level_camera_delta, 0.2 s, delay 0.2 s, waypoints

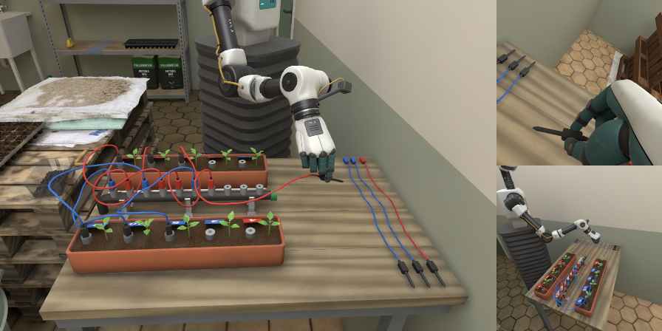R 185 431 646, 19 98 -1, 11 -3 -99, 2, tips 17 35 124, 17 58 126, 7 46 62, -10 44 56, -22 42 51. Base. Camera 586, 1 53 85, 100 -1 0

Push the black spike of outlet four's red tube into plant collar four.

R440460460491502543498t502516494i502485494m500499501r500500500l500500500 B500500500
